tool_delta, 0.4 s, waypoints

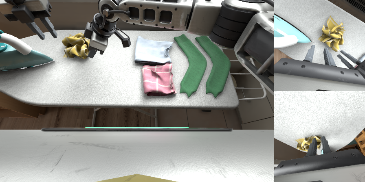R -174 397 342, -54 84 0, 0 0 -100, 18. L -305 327 359, 0 100 0, 98 0 17, 31. Base. Head 0 66. Camera 1324, 0 91 41, 100 0 0

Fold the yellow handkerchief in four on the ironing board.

R494501536500485500500 L500500500 B500500500
